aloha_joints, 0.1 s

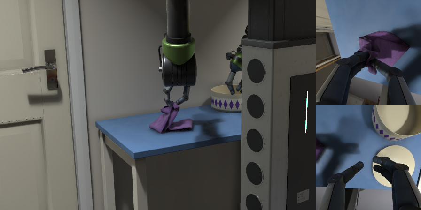R joints 18 -18 124 39 -104 74, 380 -246 123, 25 -6 -97, 4 -100 7, 21, tips 0 -19 145, 12 18 146, -12 18 146. L joints -33 5 99 17 -100 106, 436 18 97, 13 37 -92, -31 -86 -39, 0, tips 0 8 145, 12 -5 146, -12 -5 146. Torso joints 692. Camera -1026 970 528, 83 -51 -24, -53 -85 -3
[-0.573, 0.092, 1.723, 0.289, -1.741, 1.857, 0.00, 0.000, 0.008, 0.145, 0.012, -0.005, 0.146, -0.012, -0.005, 0.146, 0.318, -0.317, 2.167, 0.687, -1.816, 1.294, 0.16, 0.000, -0.019, 0.145, 0.012, 0.018, 0.146, -0.012, 0.018, 0.146, 0.692]

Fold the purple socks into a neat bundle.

[-0.758, 0.114, 1.608, 0.120, -1.681, 1.892, 0.00, 0.000, -0.018, 0.129, 0.012, 0.016, 0.135, -0.012, 0.016, 0.135, 0.418, -0.307, 2.164, 0.708, -1.896, 1.182, 0.16, 0.000, -0.020, 0.145, 0.012, 0.019, 0.146, -0.012, 0.018, 0.146, 0.692]
